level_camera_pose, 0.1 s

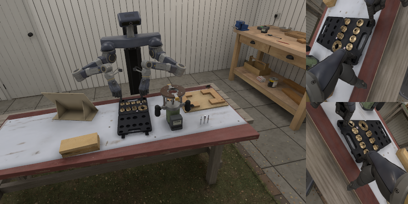R -324 739 1226, -12 98 15, 60 20 -77, 65, tips 15 -8 124, 14 101 125, 7 43 74, -10 40 66, -22 39 60. L -107 735 1242, 14 95 28, 41 -31 86, 65, tips 15 8 124, 14 -101 125, 6 -44 74, -10 -41 66, -21 -40 59. Base. Camera 774, -3 55 84, 100 6 0
R419685556488598515560520423065t500500500i500500500m500500500r500500500l500500500 L473684561514595528541469586065t500500500i500500500m500500500r500500500l500500500 B500500500

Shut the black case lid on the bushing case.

R414685558487598516562521424064i501502500 L468684563513595528540469587067t501500500i502493497m500500499
